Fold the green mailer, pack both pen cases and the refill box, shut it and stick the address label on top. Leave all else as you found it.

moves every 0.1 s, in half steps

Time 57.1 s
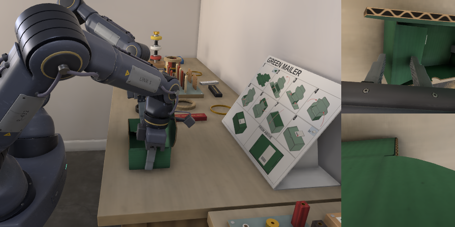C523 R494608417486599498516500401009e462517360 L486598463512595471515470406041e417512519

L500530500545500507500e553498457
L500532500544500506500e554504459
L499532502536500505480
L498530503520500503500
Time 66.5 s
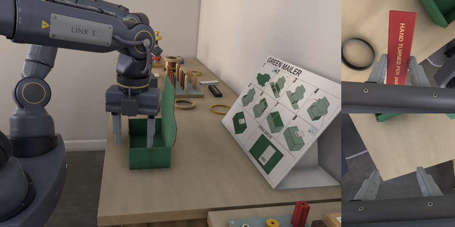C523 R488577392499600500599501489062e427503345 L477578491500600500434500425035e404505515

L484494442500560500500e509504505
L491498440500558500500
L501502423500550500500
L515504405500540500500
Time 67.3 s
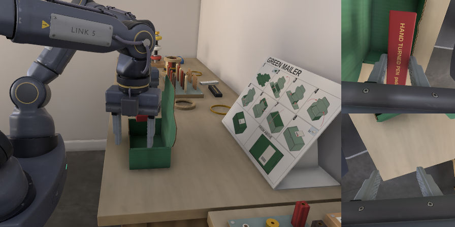C523 R488577392499600500599501490062e427503345 L485581451500600500402500480035e430513510

L523508437498516499500e559526469
hold
L499498502
hold
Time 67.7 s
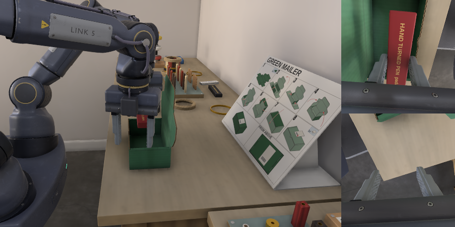C523 R487577392499600500599501490062e427503345 L487582446500600500401500484035e437516506

L500502500
L507524488
L511546476
L509562479
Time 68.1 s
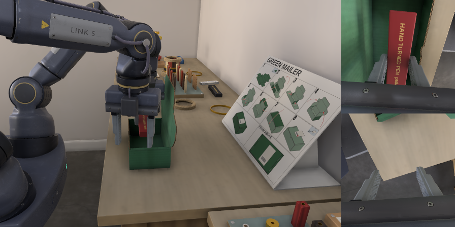C523 R488577392499600500599501489062e427503345 L489590443500600500401500484035e441518505

L503566490
L500568497
L497562500
L497546500
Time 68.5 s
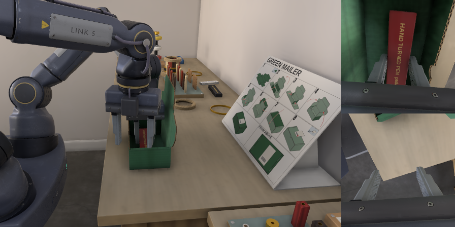C523 R488577392499600500599501490062e427503345 L489604442500600500401500484035e446523504

L497528500
L499514502
L499506502501500498515
hold
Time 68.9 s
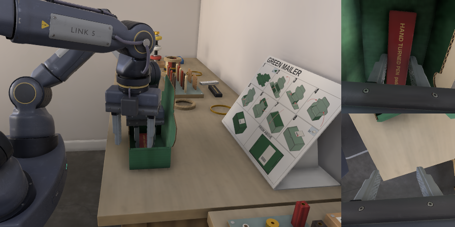C523 R488577392499600500599501490062e427503345 L489607442501600500401501484035e447524504

hold
hold
hold
hold
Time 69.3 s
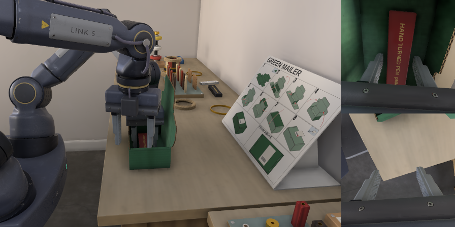C523 R488577392499600500599501490062e427503345 L489607442501600500401501484050e447524504

L498490499e502504504
L498448499
L496406505
L490388520
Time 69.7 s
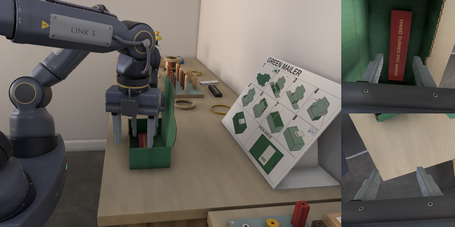C523 R488577392499600500599501490062e427503345 L489593443501600500401501484050e444521504

L483396542499500502506
L475418569
L467438588e425472546
L465456594502496501500e420476545
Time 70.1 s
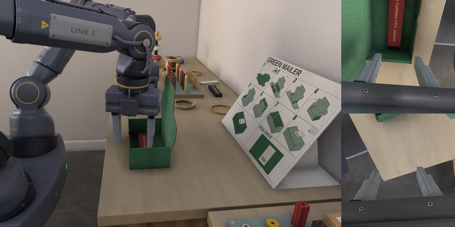C523 R488577392499600500599501490062e427503345 L483577459500600500401500484056e428513512

L468466591502490501500e421478530
L477480573500470500500e433480514
L484490553500450500500e452484503
L490498543502440501500
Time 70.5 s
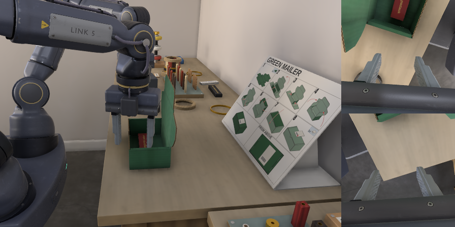C523 R488577392499600500599501489062e427503345 L479573474500600500409500458056e414508516

L492502540500438500500
L494502541500438500500
L492504540500440500500
L492504540501440498500
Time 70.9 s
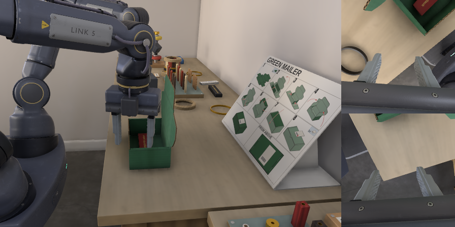C523 R488577392499600500599501490062e427503345 L478574483501600500439500421056e407506514

L492504537500446500500
L495502524500466500500
hold
hold
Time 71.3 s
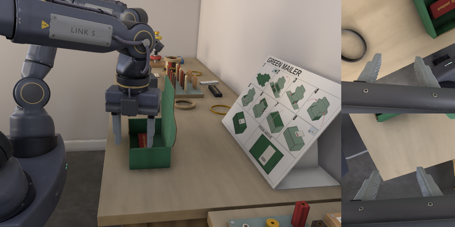C523 R488577392499600500599501490062e427503345 L477574487501600500457500410056e404505513

hold
L498498499
R498492499e504496495 L498492499e505496504
R498480499e504484495 L498480499e505484504
R498468499e501468498 L497468500e503470502
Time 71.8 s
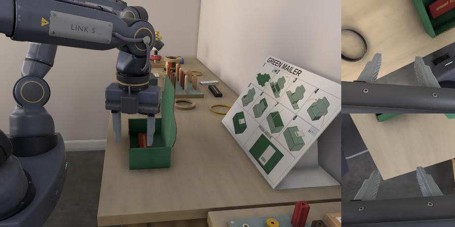C523 R488575392499600500599501490062e427501345 L477572487501600500457500410056e404503514

R497458500e500460500 L497458500e503462500
R497450500e499458502 L499450502e501458498
R497450500e500458500 L500450500e501458498
R499452502e500460500 L497452500e503460500
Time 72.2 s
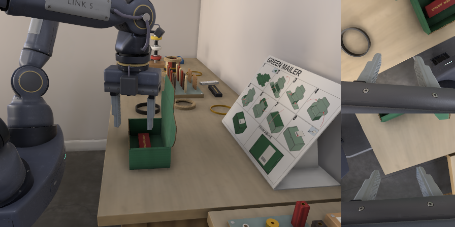C523 R487565392499600500599501490062e427492345 L477562487501600500456500410056e404494514

R498460499e501460498 L496460499e503462500
R498460499e501460498 L497460500e503460500
R498460499e501460498 L498460499e503460500
R497458500e500458500 L498458499e503460500
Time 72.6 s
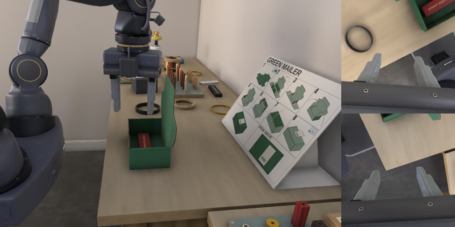C523 R488555392499600500599501489062e427483345 L477553487501600500456500410056e404485514

R497460500e500460500 L497460500e503460500
R498460499e501460498 L497460500e503460500
R498460499e501460498 L498460499e503460500
R497460500e500460500 L498460499e503462500
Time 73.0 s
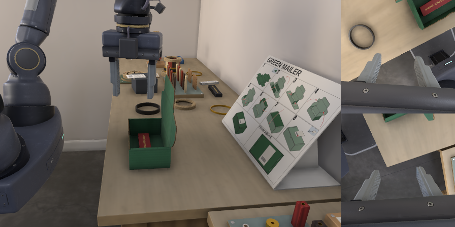C523 R488548392499600500599501489062e427474345 L477545487501600500456500410056e404476514

R497458500e500460500 L497458500e502462501
R498462499e503460500 L497462500e502462501
R498470499e504460498 L497470500e504460501
R497484500e504474498 L498482499e504474501
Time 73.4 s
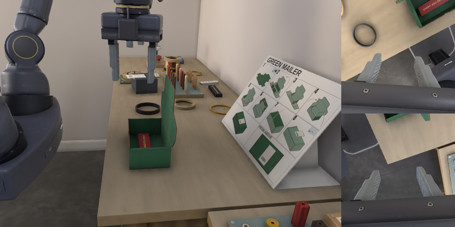C523 R488539392499600500599501490062e427465345 L477536487501600500456500410056e404467514

hold
R498498499
hold
hold
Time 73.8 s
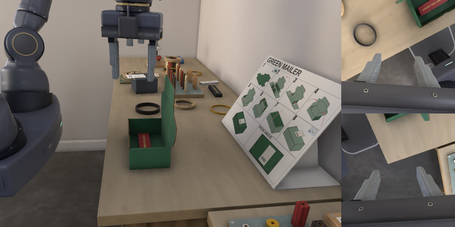C523 R488538392499600500599501490062e427464345 L477536487501600500456500410056e404466514

L497498500
B500501500
B502506501
B504513501
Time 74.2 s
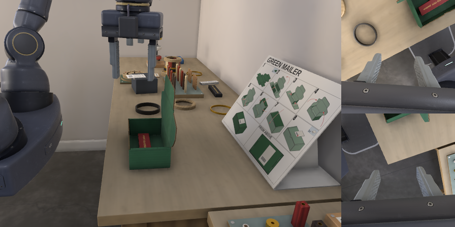C523 R488538392499600500599501490062e427464346 L477536487501600500457500410056e404466515

B507521502
B509528503
B511534503
B513541503
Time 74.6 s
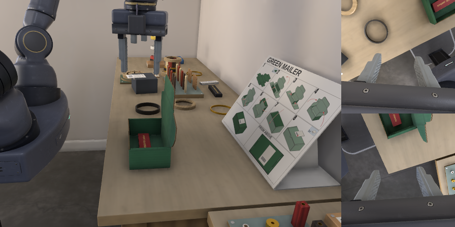C523 R490538408499600500600501491062e430464358 L479536503501600500457500410056e405466527

B515547504
B516551505
B517555505
R497498500 B518560505
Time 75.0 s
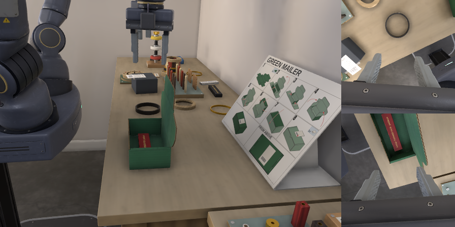C523 R493538434499600500600501492062e434464382 L481536528501600500459500409056e407466551

B520563506
B521566506
B521568506
R497498500 B521568506
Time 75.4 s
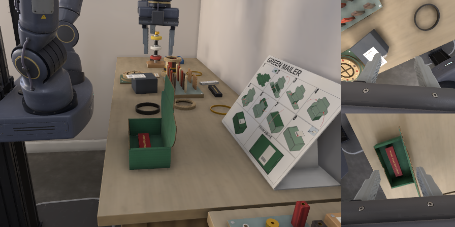C523 R497538467499600500600501494062e438464413 L483536561501600500460500408056e408466581

B520566507
B521567507
B520564506
B519560505
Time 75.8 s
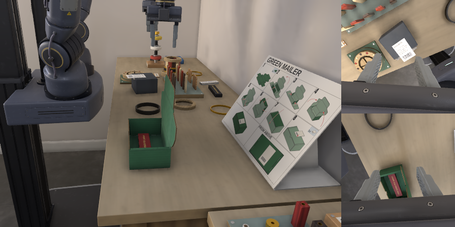C523 R500538496499600500600501496062e442464444 L484536590501600500462500407056e409466612

B518558505
B517554505
B516549505
B514543504
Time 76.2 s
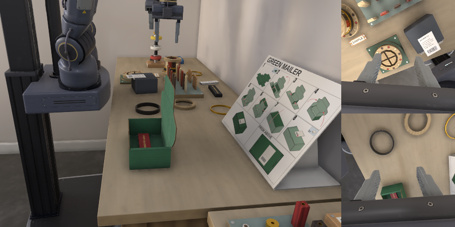C523 R502538525499600500600501497062e445464470 L484536619501600500464500407056e409466637

B511537503
B509530503
B507523502
B506518502
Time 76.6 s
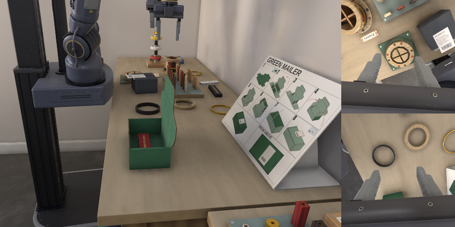C523 R503538538499600500600501498062e447464485 L484536631501600500464500407056e409466652

B503510501
hold
hold
hold
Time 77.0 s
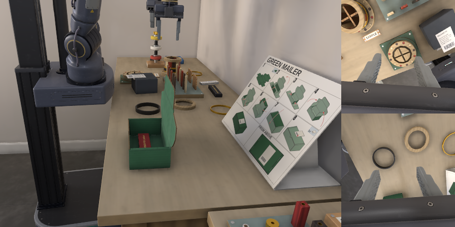C523 R503538540499600500600501498062e447464488 L484536633501600500464500407056e409466654

hold
hold
hold
hold
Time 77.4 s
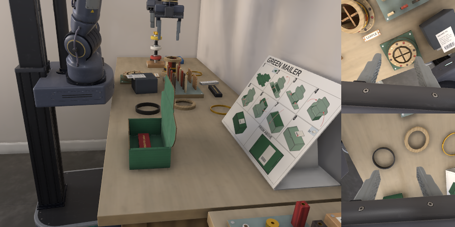C523 R503538540499600500600501498062e447464488 L484536634501600500464500407056e409466654

R538514529503498500500 L544516496501484496500
R578528560506494499500 L590534494500468493500
R596538571507492500500 L613542494499462492500
R594534572507492500500 L612540492500460490500
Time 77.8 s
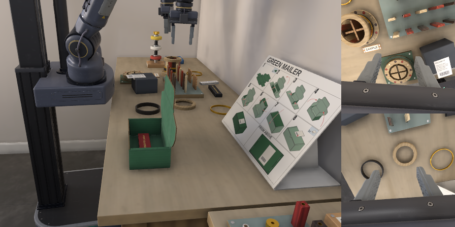C523 R517543551499600503600501502062e466472491 L501542633505600500483501401056e424472657

R589532568507494498500 L604538492500462490500
R589534568508494496500 L603540491500462490500
R589540568508494499500 L603546491500460490500
R586548566508492499500 L599554493500462490500e583552478
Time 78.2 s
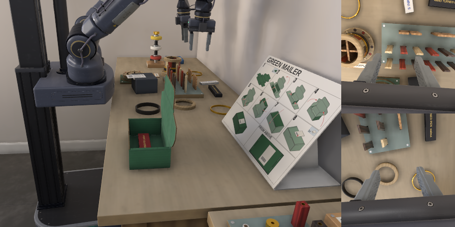C523 R540553568498600509600501507062e486485503 L527553631511599503516501401056e445481654

R579560561 L590564494500470490500e579560480
R576572558504496498500 L585574495500478493500
R568580552504496498500 L576580496501484496500
R563588546 L571588496501486496500
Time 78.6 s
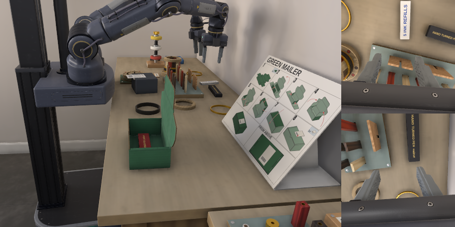C523 R554568579498599512599501510062e499501518 L544568630513599505531501405056e461495648

R558592542502498497500 L566592496500488493500
R552588540504498498500 L559586495499488494500
R532554524 L535552497
R511514506 L510514500
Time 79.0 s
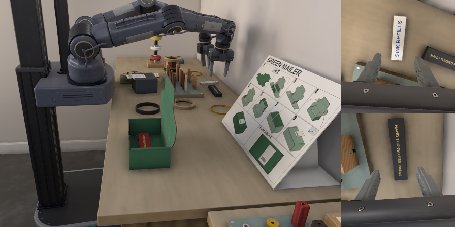C523 R565586588497599513599501512062e504518532 L557586630515599506539500408056e472509642

L497496500
L497496500501500498500
R498500499
R498506503501500498496 L500506500500500500496
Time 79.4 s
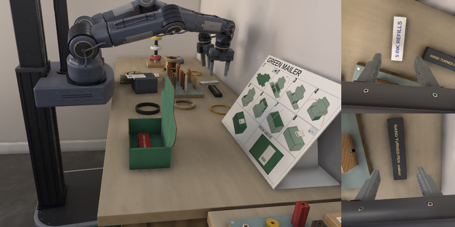C523 R565585587498599514599500512062e504518532 L556585630516598507539500408056e472509642

R497534520 L514534508
R495566536 L529566515
R496588535 L527588514
R497586520 L515586507
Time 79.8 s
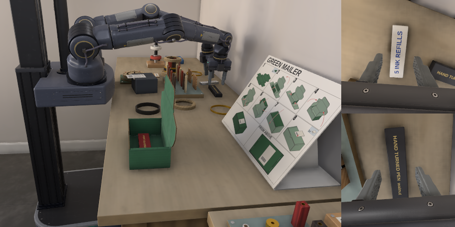C523 R565598594498599514599500512058e505526538 L561599632515599507539500408052e477521639

R497560508 L503560502
R497532500 L497534500
R497512498 L497514500
Re501514496
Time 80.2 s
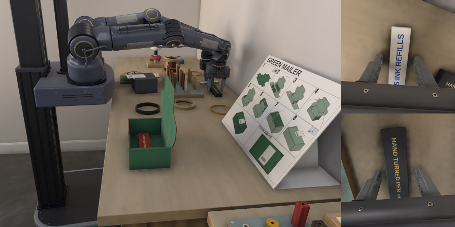C523 R565608595499599514599500512058e505532539 L562608632516599507539500408052e478527638

hold
R497498498500500500496 L498498499500500500496
Le500512500
hold
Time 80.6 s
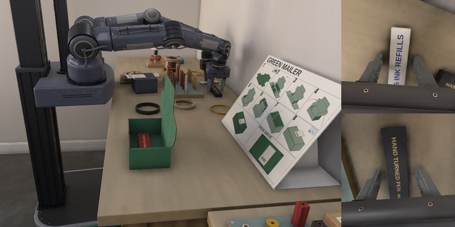C523 R565608594499599514599500512058e505533538 L562608632516599507539500408049e478527638

hold
R497498500500498500496 L497496500501500498496
hold
R496498499500500500496 L497498500500500500496
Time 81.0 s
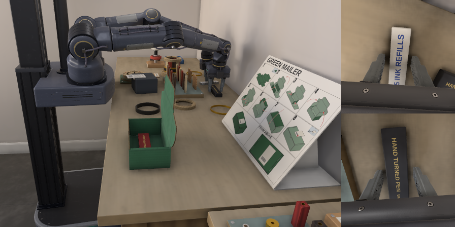C523 R565608595498599514599500512047e505533539 L562608632516598507539500408040e478527639

hold
R498498499500500500496 L497498498500500500496
hold
R496498499500500500496 L498498499500500500496
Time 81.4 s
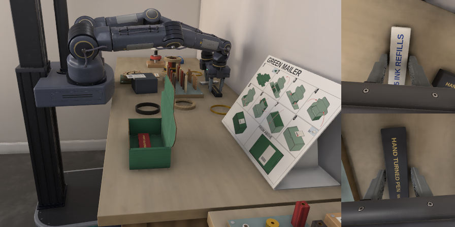C523 R565608595498599514599500512043e505533539 L562608632516598507539500408036e478527639

hold
R498498499501500498496 L497498500500500500496
hold
R497498498500500500496 L497498500500500500496
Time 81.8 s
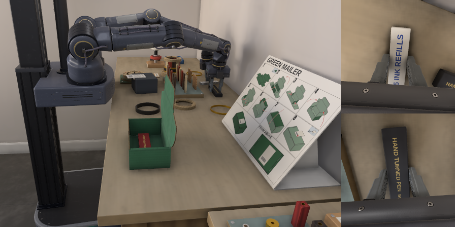C523 R565608595499599514599500512036e505533538 L562608632516598507539500408029e478527639

hold
L497498498
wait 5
R496498499
L496496499
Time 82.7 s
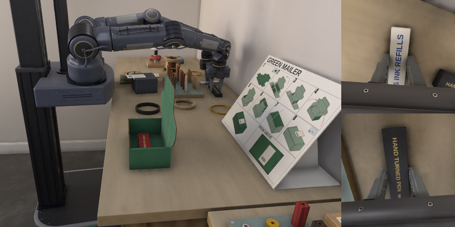C523 R565608595499599514599500512035e505533538 L562608632516598507539500408029e478527639

R496498499
L497498500
hold
R497490498 L497490500
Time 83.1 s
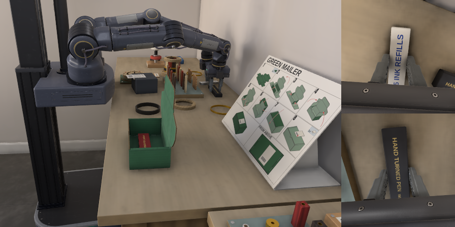C523 R565608595498599514599500512035e505533538 L562608632516599507539500408029e478527639

R497448498 L497448500
R497404498 L496402499
R494384498 L492382497
R489384494 L488382499500502500500
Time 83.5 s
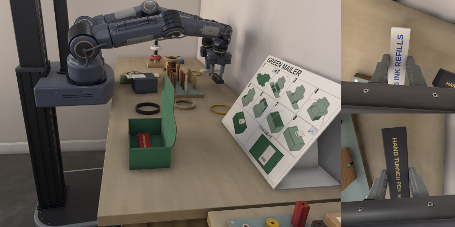C523 R564587594499599514599499512035e504523537 L561587632516598507539500408029e476517639

R481388488 L477386497500512500500e475442513
R470392480 L461388495500526500500e462434529
R456400469500498500500 L442398496500540500500
R446408459500496500500 L428408495500552500500
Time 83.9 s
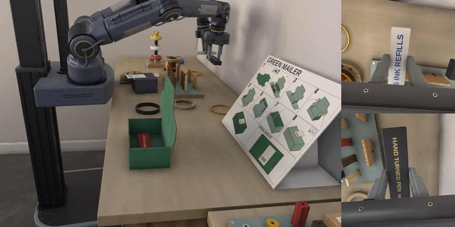C523 R557565589499599514599499513035e500506529 L552564632518598503516500401029e467501645

R437420451500494500500 L415422493499556502500
R427428447 L406430491499558502500
R421440442499496502500e458442423 L403442491500558500500
R418450439499494502500 L402454490500560500500
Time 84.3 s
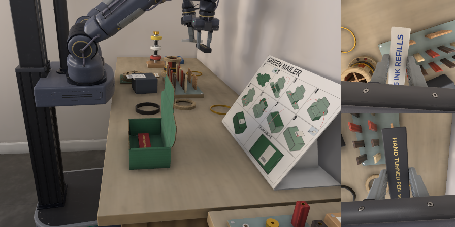C523 R541550577499599514599499517035e492490511 L531550630518598495471501404029e449486655

R416458435500494503500 L397462489499560502500e424468540
R414464434500496503500 L392466490499560502500
R411466432499496502500 L386466491499562502500
R408466432500494500500 L386466488499562502500
